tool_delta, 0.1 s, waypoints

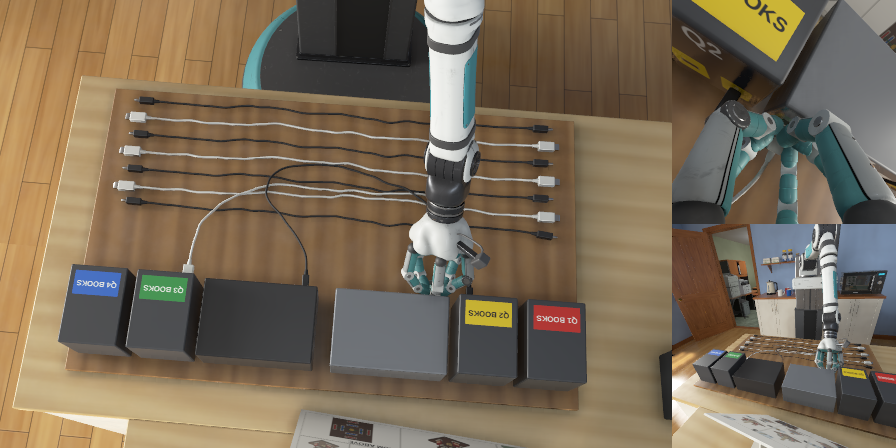R 171 1347 329, -4 77 -64, -92 21 32, 15, tips 0 -15 141, 2 -1 135, 8 11 141, -5 17 142, -15 -11 142. Base. Camera 1412, 0 95 31, 100 0 0

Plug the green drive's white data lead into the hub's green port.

R505498504500500500512t500493503i517495509m504506503r494499501l496505501 B500500500
